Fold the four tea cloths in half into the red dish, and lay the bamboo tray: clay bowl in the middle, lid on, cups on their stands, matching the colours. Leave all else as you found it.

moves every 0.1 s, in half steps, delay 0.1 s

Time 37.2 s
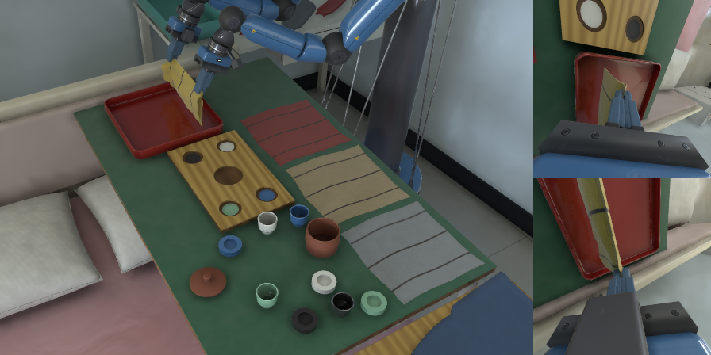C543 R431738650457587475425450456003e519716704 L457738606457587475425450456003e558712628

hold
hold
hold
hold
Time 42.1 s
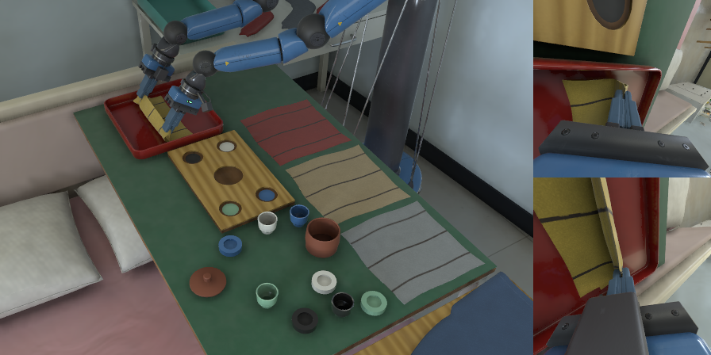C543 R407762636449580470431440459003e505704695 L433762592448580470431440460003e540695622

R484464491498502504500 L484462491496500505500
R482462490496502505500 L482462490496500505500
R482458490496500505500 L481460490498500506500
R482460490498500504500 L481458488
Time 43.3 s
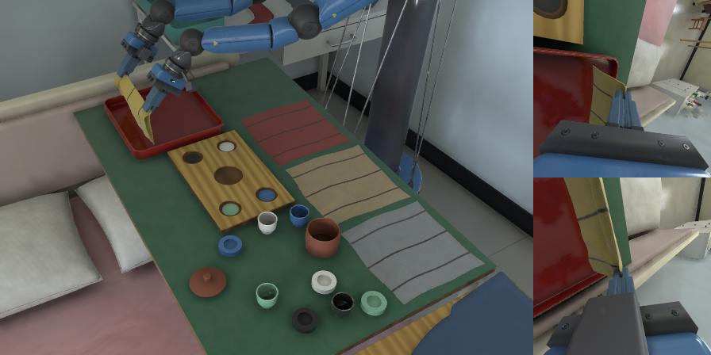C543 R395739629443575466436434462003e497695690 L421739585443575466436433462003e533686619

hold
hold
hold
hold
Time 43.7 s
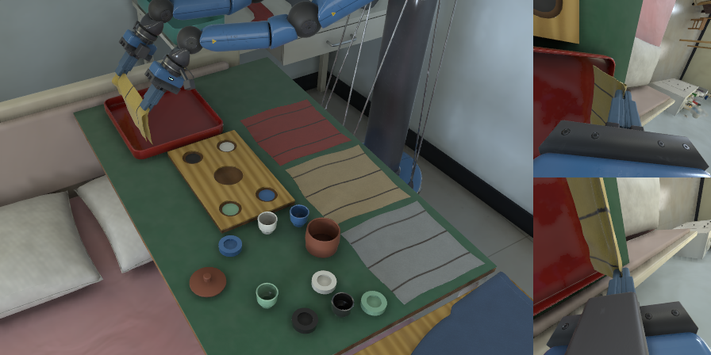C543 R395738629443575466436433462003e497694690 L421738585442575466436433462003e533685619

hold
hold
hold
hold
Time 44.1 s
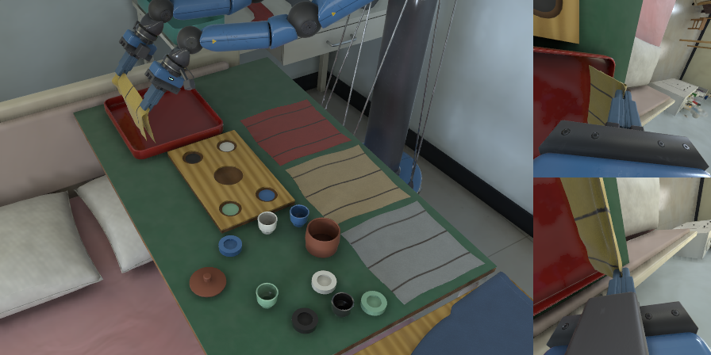C543 R395738629442575466436433462003e497694690 L421738585442574466436433462003e533685619

hold
hold
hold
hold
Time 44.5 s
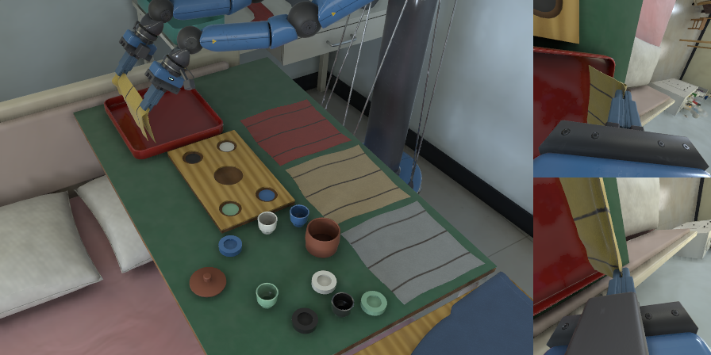C543 R395738629442575466436433462003e497694690 L421738585442575466436433462003e533685619

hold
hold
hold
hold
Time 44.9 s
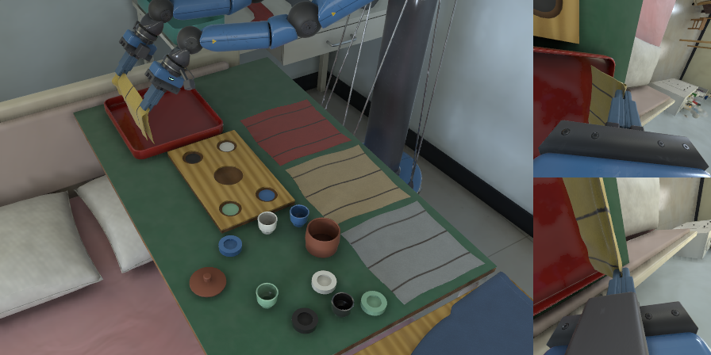C543 R395738629442575466436433462003e497694690 L421738585442575466436433462003e533685619

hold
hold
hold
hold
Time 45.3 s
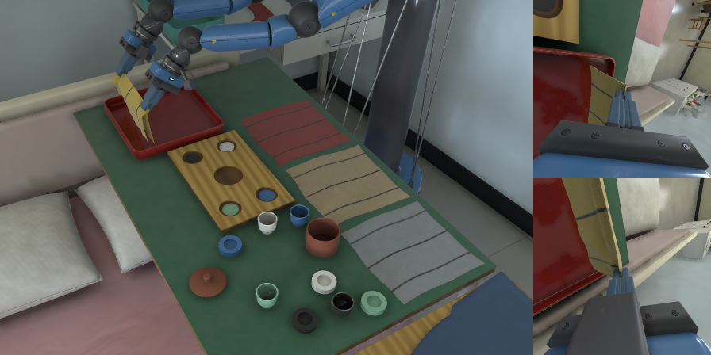C543 R395738629442575466436433462003e497694690 L421738585442575466436433462003e533685619

R504510502 L504508502
R507520503501500498500 L507518503501500498500
R510522507 L510522507
R513518510501500498500 L512518507501500498500
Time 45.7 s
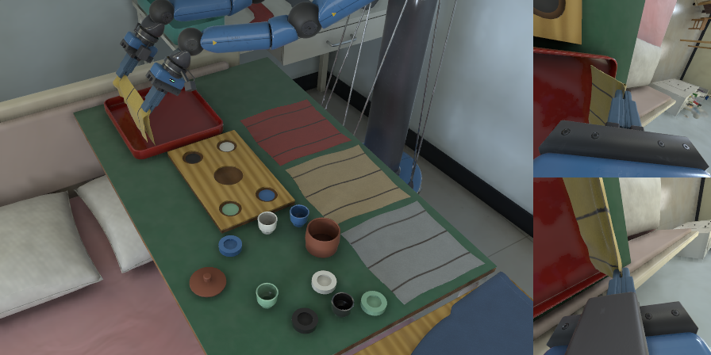C543 R395740629443575466435434462003e497694690 L422740585443575467435434462003e533685619

R521516513502500496500 L519516510
R524510515 L526510515501500498500
R532510518501500498500 L533510519502500496500
R533508520501500498500 L535508519
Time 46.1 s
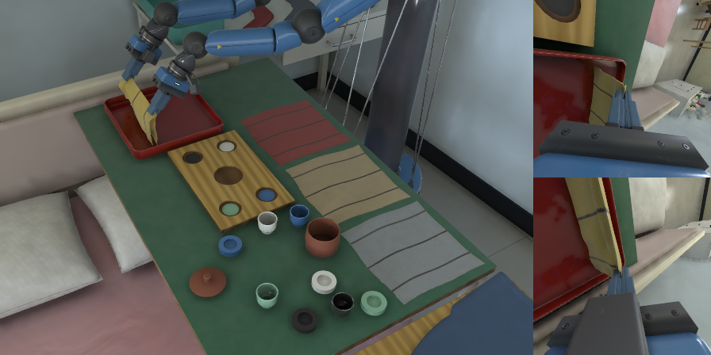C543 R399744632444576467434435461003e501699692 L425744588444576467434435461003e537691620

R533508520503500499500 L533510520501500498500
R531510520503500497500 L529510519501500498500
R530510517 L528510516502500496500
R528510516501500498500 L528512516
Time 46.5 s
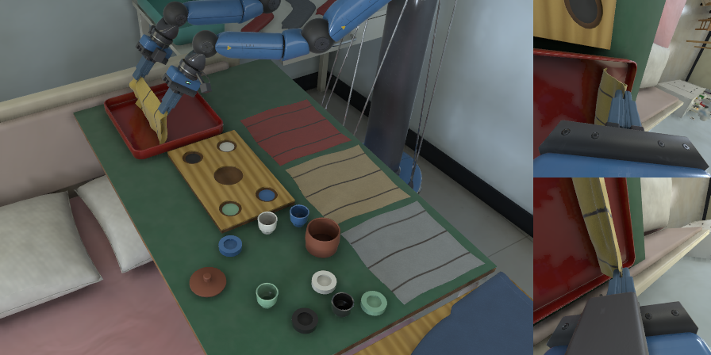C543 R407746636446578468433437460003e507706696 L433746592445577468433436461003e544700623

R528514516501500498500 L528512516501500498500
R526516515501500498500 L529516514501500498500
R526518515501500498500 L527518514501500498500
R524520515502500496500 L524522515501500498500
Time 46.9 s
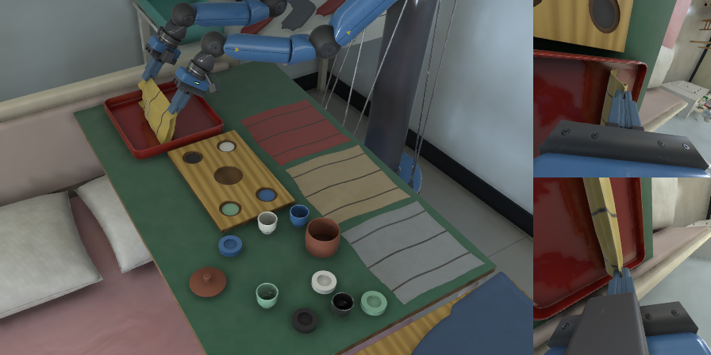C543 R413749639447579468432438460003e512711699 L439749596447579469432438460003e549705624

R522522514 L524524515501500498500
R522526514 L524526515501500498500
R522528514503500499500 L523526512501500498500
R522528514 L521528511501500498500
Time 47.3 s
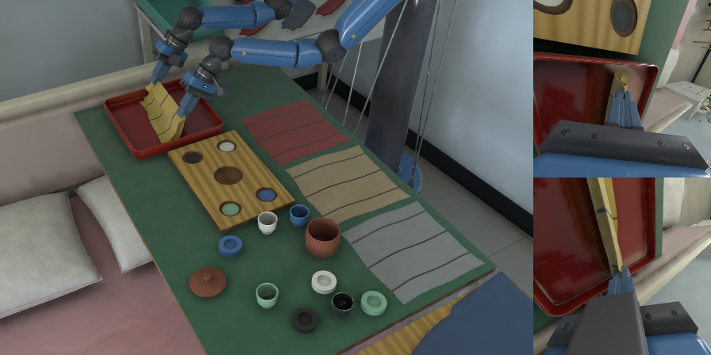C543 R418754642448580469431440460003e517715702 L444754599448580469431439460003e554710626

R519526510501500498500 L519528510501500498500
R516526509 L516526509501500498500
R514526508501500498500 L512524507503500499500
R512526507 L512524507
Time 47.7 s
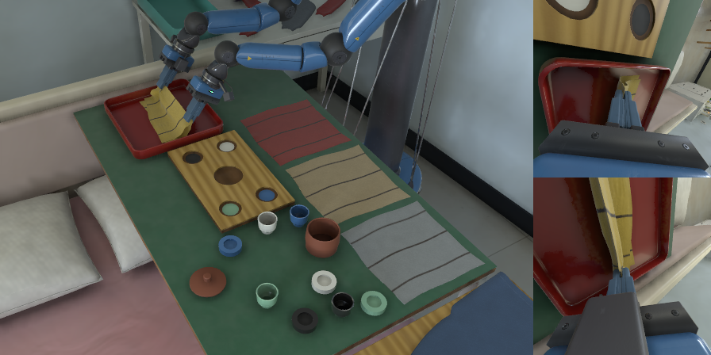C543 R422760645449581470431441459003e520717704 L448760601449580470430441460003e558712627

R510522507501500498500 L511522505501500498500
R510522507 L511522505
R507522505501500498500 L508522506501500498500
R505518504 L505520504
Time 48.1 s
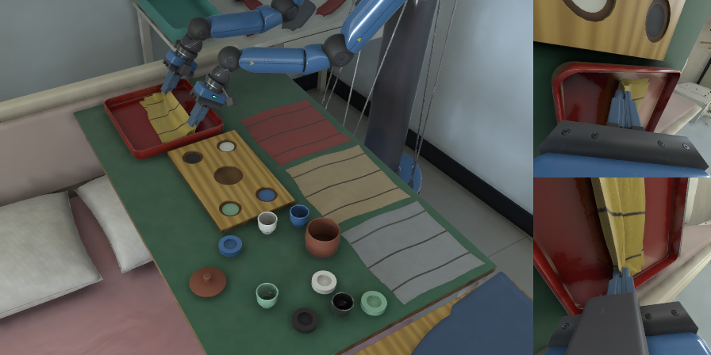C543 R425766646450581470430442459003e522718706 L451766602449581471430442459003e560714628

R504510502 L502510501
R502504501 L502504501
hold
hold
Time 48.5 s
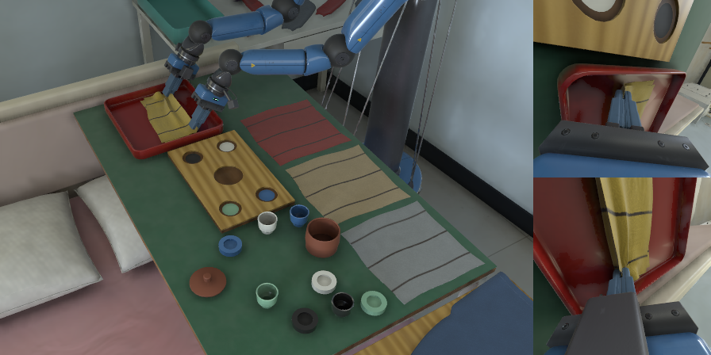C543 R426768647451582470430442458003e523718706 L451768603450581471430442459003e560714628

R500498500501500498513 L502502501501500498514
R502496501501500498525 L502498501501500498525
R501494503 L504496502
R503492503 L504492502
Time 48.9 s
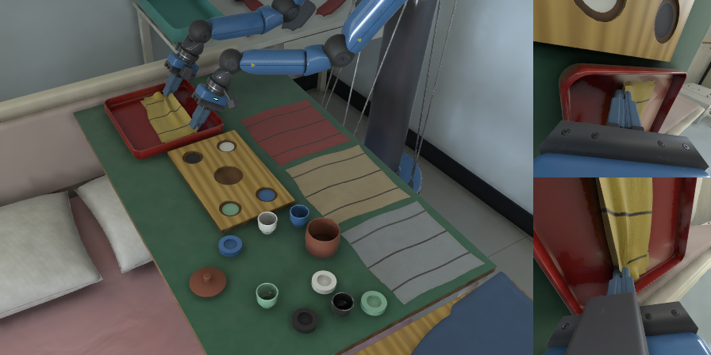C543 R426768647451582471429443458004e523718706 L452768603450582471429442459003e560714628

R504492502 L506492502
R506494502 L506494502500500500512
R507494503 L505494504
R507492503 L507492505
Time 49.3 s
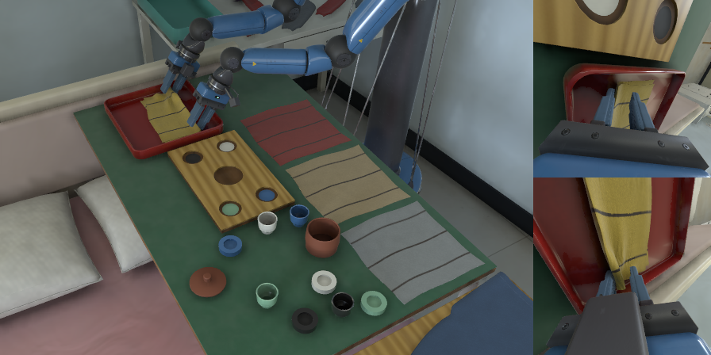C543 R427766648451582471429443458028e523719706 L453766604450582471429443459029e561715628

R508490506503500499500 L510488507501500498500
R512486507503500499503 L512486507502500496503
R516482509501500498500 L514482508
R518478510501500498504 L518478510501500498500
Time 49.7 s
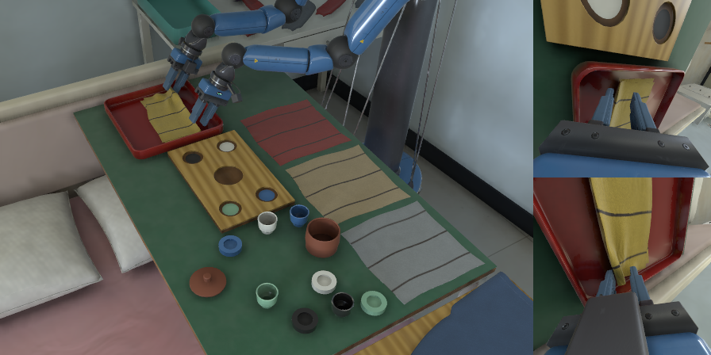C543 R429764649452583472429444458028e525720707 L455764605452583472428444458032e563715628

R519474510501500498500 L519474510501500498500
R519474510502500496500 L518474510501500498500
R510484507 L510484507
L504496502
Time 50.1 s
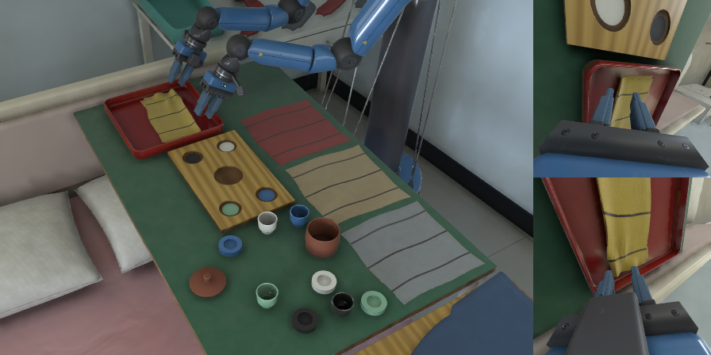C543 R433759651453584472428446457032e528721709 L459758607453584472428445458032e566717629

R500500500
hold
hold
hold
R512496498501500498503 L512496498503500499503
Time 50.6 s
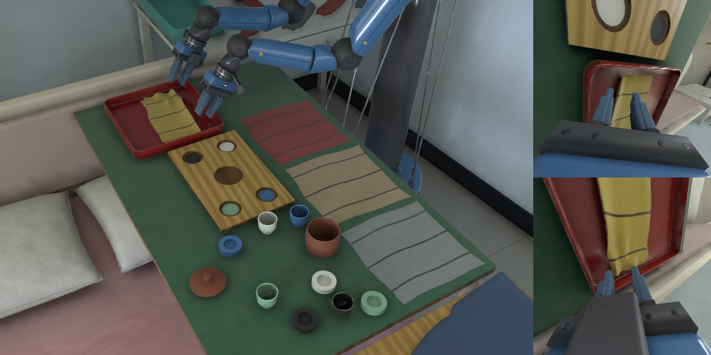C543 R433759651454584472428446457032e528721709 L459759607453584472428445458032e566717629

R524492495502500496504 L525492498504500495505
R534490493504500495500 L535492495503500493500
R541490491504500495507 L538490492502500494508
R545492491505500493500 L543490492505500493500
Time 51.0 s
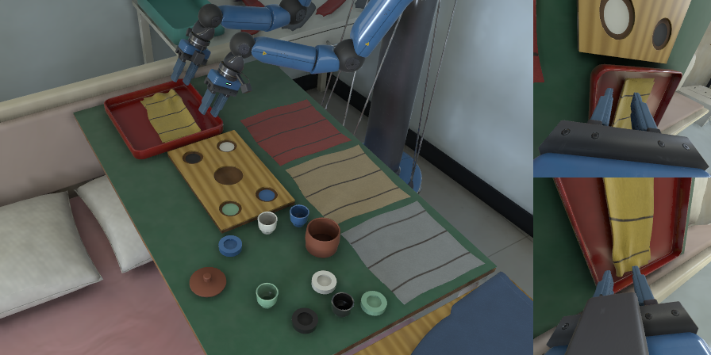C543 R437757650455586474426448456036e529722709 L464757607455586474426448457037e569719629

R550492489504500491503 L549492492506500492503
R553492488504500491500 L553492488504500491500
R558494486506500492503 L557494487504500491503
R563496483507500490500 L562496487507500490500
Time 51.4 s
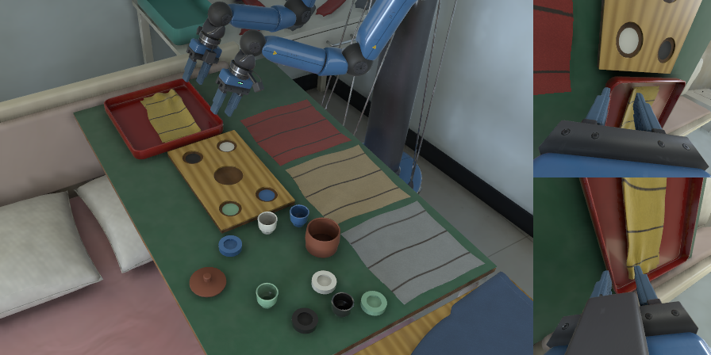C543 R448755648460589476424454455042e533723709 L474755605460589477423454455043e575721628

R568498483507500488500 L568498483507500488500
R576500480508502486500 L574502479507500488500
R584504477508502486503 L581506478506500485503
R590508473508500486500 L587508474507500483500
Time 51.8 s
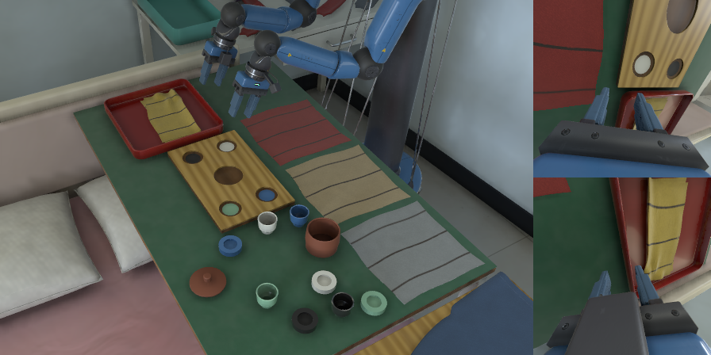C543 R464755644468593482420463453045e538724708 L489755601467593482420463453046e583724627

R594510473509500484500 L592508472509500484500
R595510471509500484500 L595510471509500484500
R595512471509500484504 L593512470509500484504
R590514473507500483500 L586514471509500484500
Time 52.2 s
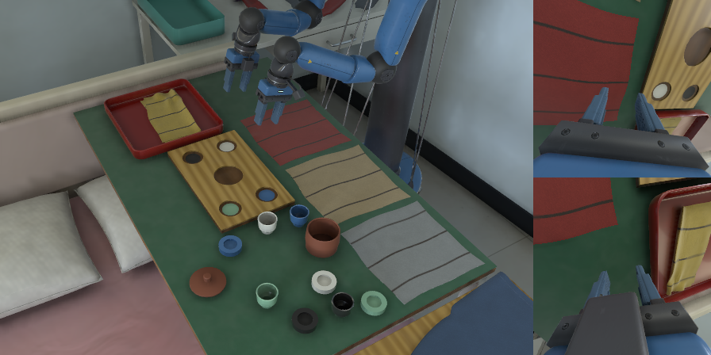C543 R484757638478597488416475451048e542724706 L509757595478597488416475452049e593727627

R583514474507502483500 L580516475509502484500
R570514480509502484500 L570514480507502483500
R559514484509500484500 L559514484507500483500
R545512486505500487500 L545514486507500488500
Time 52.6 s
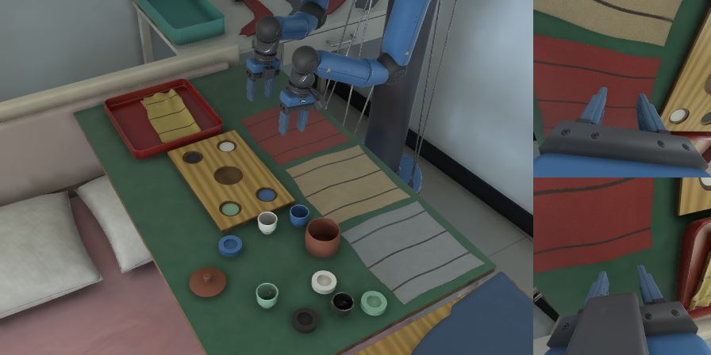C543 R503760632489599495414488451052e545724703 L527760589489599495414488451053e600728628

R534512491504500491503 L534514491506500492503
R528514495502500494500 L528514495502500494500
R526514496502500496500 L524514495500500496500
R521514496502500496500 L519514495500500496500
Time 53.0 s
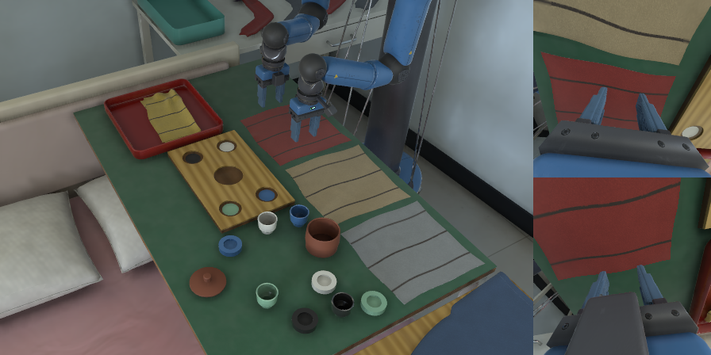C543 R511763630496600498413496451052e546724701 L536763587496600499413496451053e603728628

R515514495502500496503 L517514496502500496500
R510512496 L512512497
R509512499501500498500 L507512499501500498500
R506510501 L506510501501500498500
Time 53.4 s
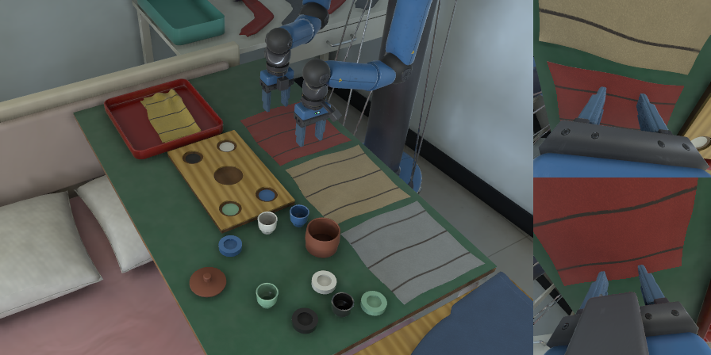C543 R515766629499600499413499451055e547724701 L539766586499600500413499451056e604728629

R504508502501500498500 L504508500
R502504501
hold
hold
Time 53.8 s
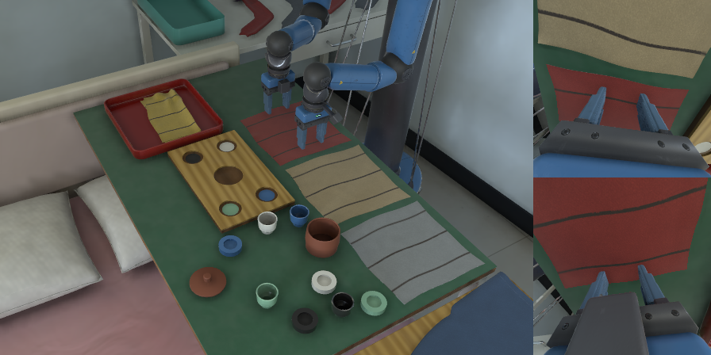C543 R516768629500600500413500451055e547724701 L540768586500600500413500451056e605728630

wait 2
R500506500 L500506500
R500514500 L500514500
R500516500 L500516500
R500512500 L500512500
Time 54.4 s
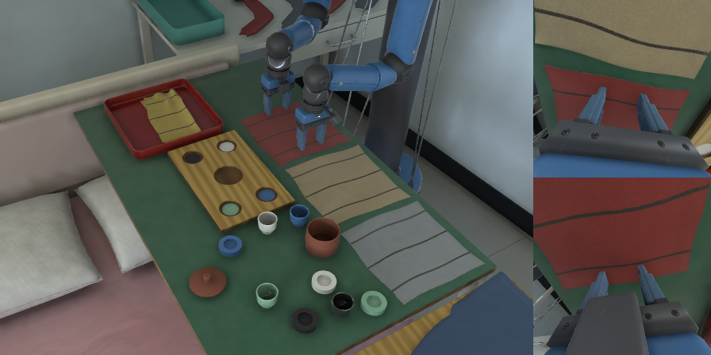C543 R516770629500600500413500451055e547724702 L540770586499600500413500451056e605728630

R500510500 L500510500
R500508500 L501508503
R500506500 L501506503
R500506500500500500497 L500506500501500498497
